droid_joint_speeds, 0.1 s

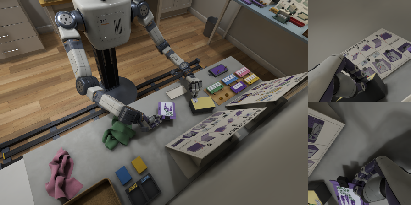R joints 53 9 -27 57 65 -80 99, 696 -7 48, -1 98 -17, 28 -16 -95, 0, tips 14 38 124, 23 51 125, 6 52 125, -10 43 56, -22 42 51. L joints 15 31 -9 93 91 -13 -56, 679 262 60, 79 -30 -53, -50 18 -85, 0, tips 15 -39 125, 24 -52 126, 7 -52 126, -9 -40 66, -21 -39 59. Torso joints 584. Base. Camera 964 -326 802, -41 38 -83, 55 83 11

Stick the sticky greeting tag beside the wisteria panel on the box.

[0.00, 0.00, 0.00, 0.01, 0.00, 0.00, 0.01, 1.00, 0.000, 0.000, 0.000, 0.000, 0.000, 0.000, 0.000, 0.000, 0.000, 0.000, 0.000, 0.000, 0.000, 0.000, 0.000, 0.00, 0.00, 0.00, 0.01, 0.00, 0.00, 0.01, 1.00, 0.005, -0.023, -0.015, -0.006, 0.014, -0.009, -0.004, 0.016, -0.009, -0.002, 0.000, -0.014, -0.001, -0.001, -0.011, 0.000, 0.000, 0.000, 0.00]
